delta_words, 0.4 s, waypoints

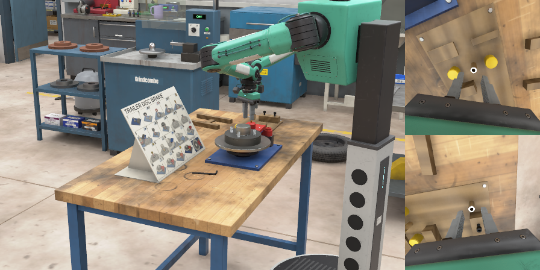R 261 735 2766, 1 100 0, 41 0 91, 36. L 218 731 2576, 1 100 0, -58 1 81, 36. Base. Camera 806, 0 30 95, 100 0 0

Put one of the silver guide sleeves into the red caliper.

R down 2 near 2 tipaway 0 L left 7 down 29 near 3 tipleft 1 B500500500
